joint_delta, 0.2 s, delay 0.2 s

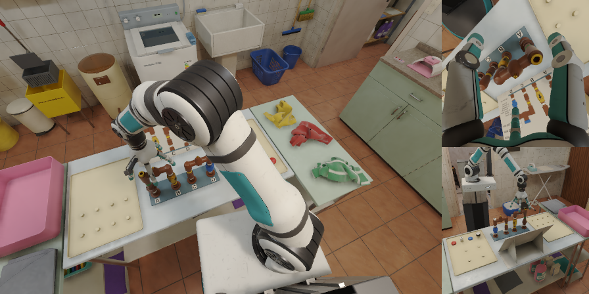R joints -44 33 100 0 46 33, 457 380 277, 0 0 -100, 98 18 0, 158, tips 0 -90 147, 86 -28 146, 53 72 147, -52 72 147, -86 -28 146. Torso joints 863. Base. Camera 12 175 977, 56 -12 -82, -20 -98 0

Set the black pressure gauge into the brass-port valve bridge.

R519475532500493461488t500513500i491502500m495494500r504494500l509503500
